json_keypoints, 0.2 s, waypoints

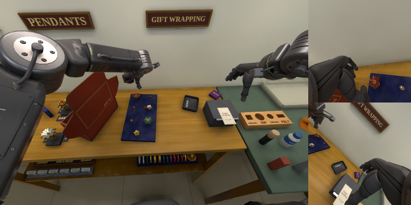R 435 -313 257, 0 0 -100, 100 0 0, 81, tips 13 -10 103, 18 89 104, 3 90 105, -11 90 102, -24 88 86. L 637 41 121, 0 0 -100, -81 -58 0, 29, tips 13 -11 91, 13 -68 91, 5 -37 63, -8 -33 55, -18 -33 50. Base. Camera 132 -9 563, 65 -6 -76, -9 -100 0
{"right": {"points": [435.0, -313.3, 376.8, 384.5, -313.1, 256.9, 485.1, -313.1, 256.8], "thumb": [12.5, -10.3, 103.3], "index": [17.8, 89.0, 104.3], "middle": [3.3, 89.6, 105.3], "ring": [-10.5, 89.9, 102.2], "little": [-23.7, 87.8, 85.8]}, "left": {"points": [637.4, 41.0, 240.7, 617.1, 26.7, 120.8, 657.0, 55.1, 120.7], "thumb": [13.1, -10.8, 90.7], "index": [13.3, -68.1, 91.4], "middle": [5.1, -36.6, 62.6], "ring": [-7.9, -33.3, 55.4], "little": [-17.7, -32.8, 49.9]}, "base": [0.0, 0.0, 0.000]}

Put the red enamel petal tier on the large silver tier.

{"right": {"points": [435.1, -313.1, 376.9, 384.5, -313.0, 257.1, 485.1, -313.0, 256.8]}, "left": {"points": [645.2, 42.3, 189.9, 626.2, 27.4, 69.8, 665.4, 57.0, 70.0], "thumb": [12.6, -10.8, 90.6], "index": [13.5, -67.9, 91.4], "middle": [5.1, -36.6, 62.1], "ring": [-7.9, -33.3, 55.5], "little": [-17.6, -32.8, 49.8]}}
